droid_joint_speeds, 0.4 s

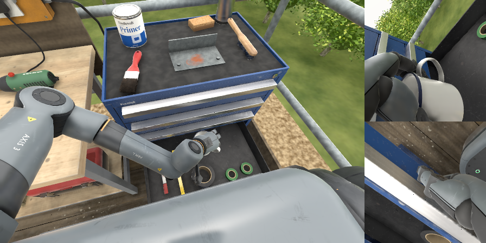R joints -55 45 -36 86 -129 -47 -17, 104 -287 104, 100 -1 7, 7 1 -100, 0, tips 66 95 79, 27 74 101, 6 77 107, -15 71 102. L joints 76 19 -115 114 0 -55 69, 334 -167 239, 40 2 -92, -19 98 -6, 72, tips 18 -2 124, 27 -89 125, 6 -92 125, -16 -88 121. Torso joints 605. Camera 117 -16 833, 51 -13 -85, -24 -97 0

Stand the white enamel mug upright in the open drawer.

[0.00, 0.00, 0.00, 0.01, 0.00, 0.00, 0.00, 1.00, 0.000, 0.000, 0.000, 0.000, 0.000, 0.000, 0.000, 0.000, 0.000, 0.000, 0.000, 0.000, -0.44, 0.00, -0.18, -0.70, -0.59, 0.54, 0.15, 0.40, 0.000, 0.000, 0.000, 0.000, 0.000, 0.000, 0.000, 0.000, 0.000, 0.000, 0.000, 0.000, -0.001]
